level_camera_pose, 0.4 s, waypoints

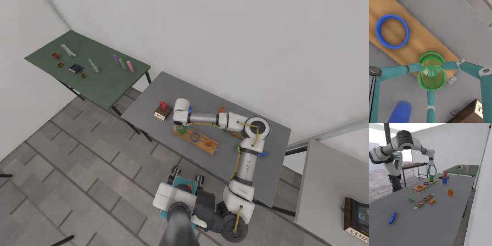R -17 867 364, 0 100 0, -95 0 33, 46, tips 0 -26 199, 26 16 199, -26 16 199. Base. Camera 943, 0 91 42, 100 0 0
R496717341500600500405500533046t500500500i500500500m500500500 B500500500

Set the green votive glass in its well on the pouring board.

R496721341500600500405500533031t500502499i496498499m504498499
